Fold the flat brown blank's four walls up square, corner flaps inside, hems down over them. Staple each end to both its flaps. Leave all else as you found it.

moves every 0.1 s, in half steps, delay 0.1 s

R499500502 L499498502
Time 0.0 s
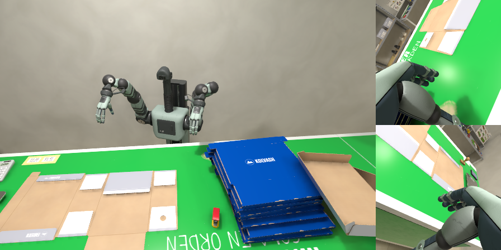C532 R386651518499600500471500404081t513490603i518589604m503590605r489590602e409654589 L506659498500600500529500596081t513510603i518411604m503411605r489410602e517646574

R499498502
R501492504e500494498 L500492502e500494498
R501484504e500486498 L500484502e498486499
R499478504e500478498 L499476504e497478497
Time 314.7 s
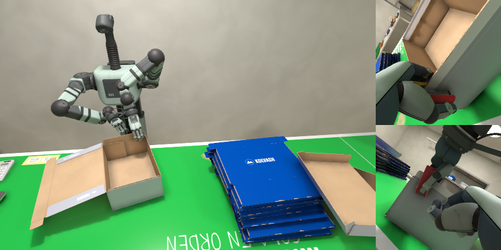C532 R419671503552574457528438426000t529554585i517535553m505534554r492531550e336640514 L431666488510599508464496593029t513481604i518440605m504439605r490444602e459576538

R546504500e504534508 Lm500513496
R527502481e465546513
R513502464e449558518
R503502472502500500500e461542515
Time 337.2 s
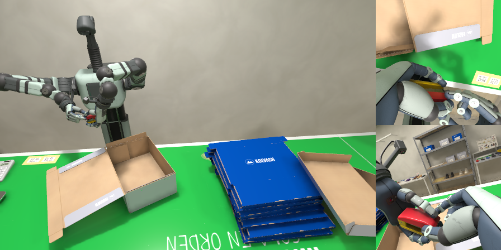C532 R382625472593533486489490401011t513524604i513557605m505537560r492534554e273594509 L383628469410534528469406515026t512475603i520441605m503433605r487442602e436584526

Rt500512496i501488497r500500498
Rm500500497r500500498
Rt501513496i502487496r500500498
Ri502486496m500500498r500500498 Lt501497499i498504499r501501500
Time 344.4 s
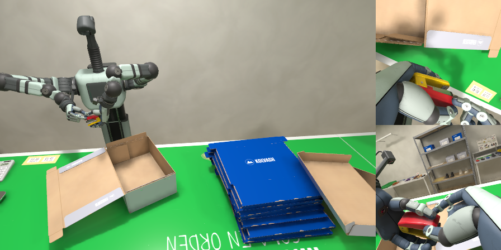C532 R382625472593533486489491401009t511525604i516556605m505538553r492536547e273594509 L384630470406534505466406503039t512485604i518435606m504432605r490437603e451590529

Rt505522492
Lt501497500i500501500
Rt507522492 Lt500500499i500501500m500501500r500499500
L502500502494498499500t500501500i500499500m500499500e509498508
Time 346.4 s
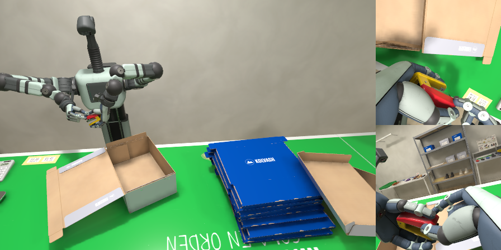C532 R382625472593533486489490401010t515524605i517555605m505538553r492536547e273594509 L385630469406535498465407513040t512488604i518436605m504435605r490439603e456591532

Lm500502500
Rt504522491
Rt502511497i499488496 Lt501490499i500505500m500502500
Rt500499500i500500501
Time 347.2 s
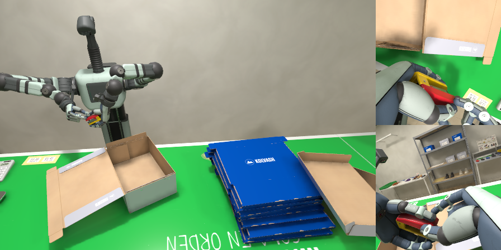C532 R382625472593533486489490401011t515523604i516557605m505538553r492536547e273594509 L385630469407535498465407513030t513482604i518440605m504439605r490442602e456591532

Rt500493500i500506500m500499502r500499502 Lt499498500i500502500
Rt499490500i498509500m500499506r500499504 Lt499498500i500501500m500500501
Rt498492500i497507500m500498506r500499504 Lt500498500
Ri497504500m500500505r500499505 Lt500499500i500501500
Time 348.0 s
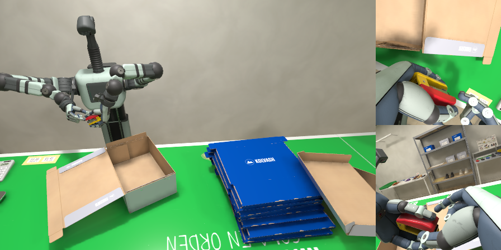C532 R382625472593533486489490401026t513513605i513565605m505537561r492534554e272595510 L385630469406535498465407513034t512485605i518438606m504438606r490444602e456591532

R428474514 Lm500504499
R422472515 Lt501491498i500507499m500504499r500501500
R443478511
R478490506500500500500 Lm500504499
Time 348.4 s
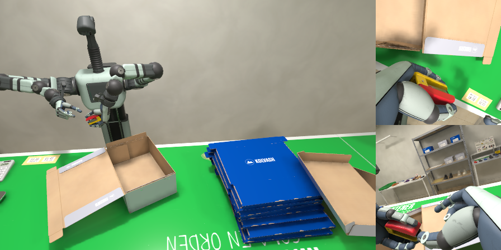C532 R368620474593533486489490401026t513513605i513566605m505537562r492534555e259598520 L385630470406535498465407514029t513481604i518440605m504439605r490444602e456591532

hold
hold
hold
hold
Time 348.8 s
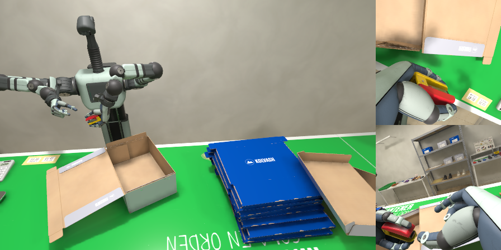C532 R366619474593533486489491401026t513513605i513566605m505537562r492534555e257600522 L385630469406535498465407513029t513482604i518441605m504440605r490445602e456591532

R499498506
R499498506 L497496505
R499498504
hold
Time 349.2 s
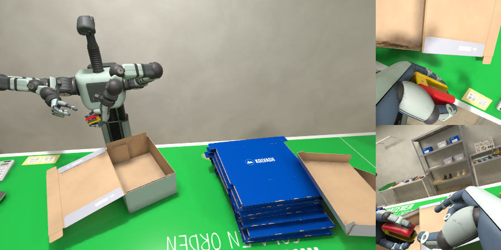C532 R365619475593533486489490401026t513513605i513566605m505537562r492534555e257600522 L384630470406535498465407514029t513482604i518441605m504440605r490445602e456591532

hold
Ri500501500
Rt515508500i500510500m500500507r500500502
Rt536526493i503529495m499511529r500500516
Rt543544479i506540486m498549542r497524542
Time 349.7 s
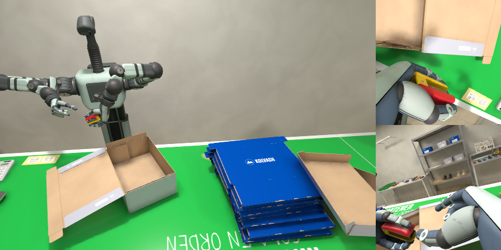C532 R365619475593533486489490401025t522517605i513572605m505536567r492534557e256600522 L384630470406535498465407513029t513482604i518441605m504440605r490445602e456591532

Rt528555466i507537482m499585519r494568537
Rt498553463i507523485m500576496r494584509
Rt486534476i504510493r497560487
Rt495511490i502503497m500511492
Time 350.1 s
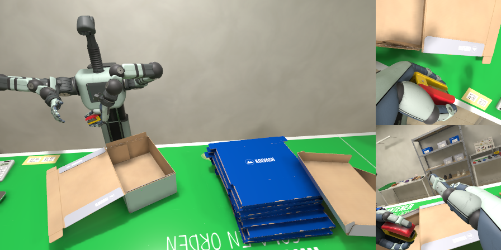C532 R365619475593533486489490401023t553583565i521615587m504622592r485612591e256600522 L384630470406535498465407513029t513482604i518441605m504440605r490445602e456591532

Rt500499501i500484509m500493505r500503497
Rt500489511i498442510m500455516r501479512
Rt491481518i496423481m501418494r504433508
Rt480475518i496443456m501424459r506419474
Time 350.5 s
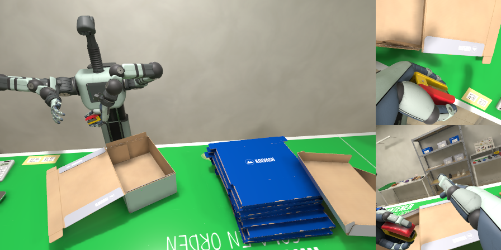C532 R365619475593533486489490401000t549575574i519558595m506575606r487588600e256600522 L384630470406535498465407513029t513482604i518441605m504440605r490445602e456591532

Rt480482511i498477459m498458449r505442452
Rt486489505m499491468
Rt495497501i500500495m501500489
Rt499497501m501500496r500500495
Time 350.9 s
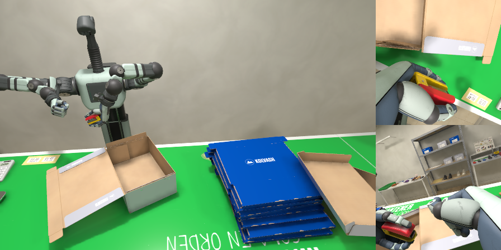C532 R365619475593533486489490401000t530557585i517535554m504534555r492530553e256600522 L384630470406535498465407513029t513482604i518441605m504440605r490445602e456591532

Rt499498500r500501496 L503500505496502497500
Rt499498500m500500499 L511504508490508488500
L516508511486514479500
L518508514485516474500
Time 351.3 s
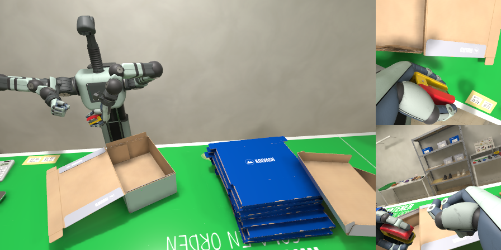C532 R365619474593533486489490401000t529555586i517535554m505534554r492531550e256600522 L386631470409541500460411519029t513482604i518441605m504440605r490445602e456590532

R506502499500498502500 L518510514485518474500
R534518482499492514500 L518512514485518474500
R562534464501484525500 L518512512485518472500
R576542456499478526500e572484439 L520512512485518472500
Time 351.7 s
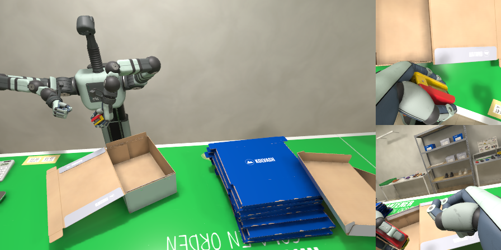C532 R370622472591539490494490401000t529555586i517535554m505534554r492531549e259598520 L390634473419559506447423536029t513482604i518441605m504440605r490445602e454585535

R576544456497474526500e571496441 L518512512485518474500
R573542460495472524500e574500446 L515510515487518473500
R573540462492472521500e575506450 L515510517487518473500e481472512
R571542461491470516500 L515512515487518473500
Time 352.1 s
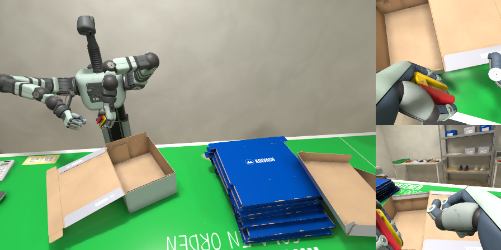C532 R386632462582556506516488402000t529555586i517535554m505534554r492531549e275596507 L395637475434575509439439551029t513482604i518441605m504440605r490445602e451580537

R569542461489470514500 L516510513487518473500
R568542459487470512500 L516512513489518473500
R567540461488468510500 L516512513490518471500
R567540463486468507500 L516512513490518471500
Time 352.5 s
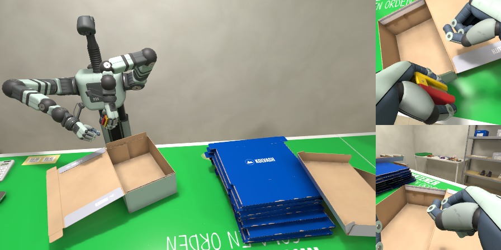C532 R401642453573566520540483410000t529555586i517535554m505534554r492531549e292599498 L399641478452587510437458565029t513482604i518441605m504440605r490445602e448575540

R564540464485470505500 L513512515490518471500
R562540464483470503500 L513512515491518472500
R555538468484472501500 L513512515491520472500e476482507
R532536482490484500500 L515514515493520472500e469478510
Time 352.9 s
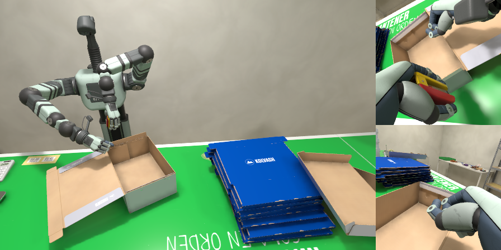C532 R416651444564571529561476425000t529555586i517535554m505534554r492531549e312608492 L403644480474596509440477576029t513482604i518441605m504440605r490445602e445572541

R507534497 L513512515493518472500
R495534503 L511512515494518470500
R495532503 L509512514493516472500
R498518502 L507506507495510483500
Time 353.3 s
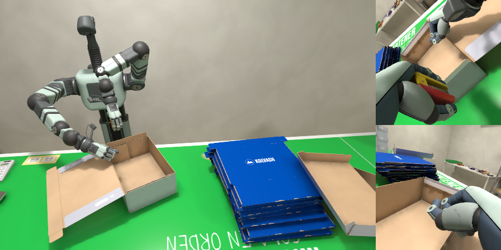C532 R418660443563572530564474428000t529555586i517535554m505534554r492531549e319616491 L408647483499600505449495586029t513482604i518441605m504440605r490445602e437567543

L504502503499502496500
R502500502
hold
hold
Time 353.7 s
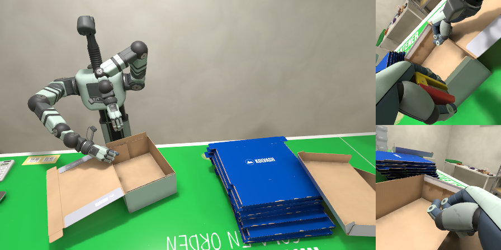C532 R418661443563572530564474428000t529555586i517535554m505534554r492531549e319616491 L408648483501600505450496586029t513482604i518441605m504440605r490445602e437567543

hold
L498498502
hold
L500500502
L500500502
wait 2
